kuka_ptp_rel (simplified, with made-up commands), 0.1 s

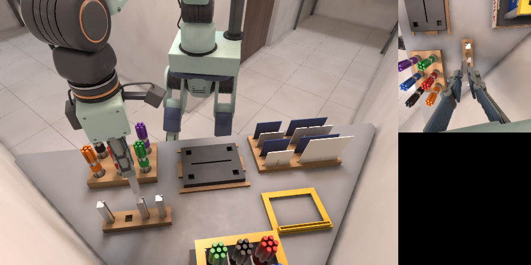R joints -2 42 -14 65 10 74 52, 637 -61 242, 0 0 -100, 89 45 0, 15. Torso joints 362. Base. Camera 887 119 625, -68 -9 -73, -13 99 0

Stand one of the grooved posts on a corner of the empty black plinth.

PTP_REL {A1 -0.97, A2 -1.99, A3 0.73, A4 2.92, A5 -0.77, A6 -1.27, A7 -2.37}
GRIP(0.0)
